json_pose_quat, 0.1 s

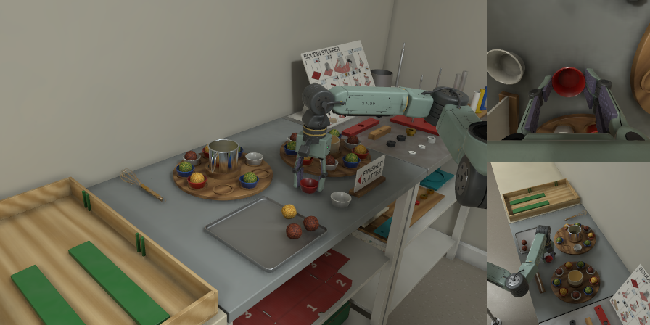R 663 -1 848, 0 0 -100, 96 30 0, 54. Base. Camera 44 891 1445, 63 -63 -45, -70 -71 2
{"arm": {"position": [0.663, -0.001, 0.848], "rotation": [0.001, -0.593, -0.805, 0.002], "gripper": 0.054}, "base": [0.000, 0.000, 0.000]}

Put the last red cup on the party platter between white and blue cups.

{"arm": {"position": [0.677, 0.004, 0.874], "rotation": [0.001, -0.583, -0.813, 0.001], "gripper": 0.052}}
